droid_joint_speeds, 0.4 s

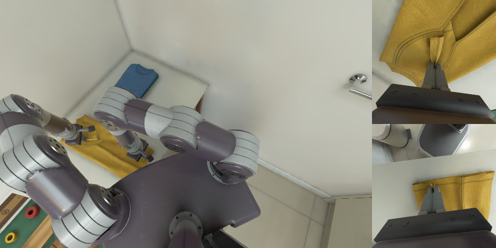R joints -51 70 3 101 2 10 7, 288 94 23, -4 -4 -100, -67 74 0, 4. L joints 22 62 22 78 -16 6 68, 488 367 29, 18 10 -98, -95 29 -14, 5. Torso joints 818. Base. Camera 0 -20 872, 40 -16 -90, -37 -93 0

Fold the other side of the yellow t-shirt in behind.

[0.01, -0.01, 0.00, 0.00, 0.05, 0.01, -0.05, 0.39, -0.08, 0.07, -0.05, -0.19, -0.18, 0.40, 0.23, 0.30, 0.000, 0.000, 0.000, 0.000]
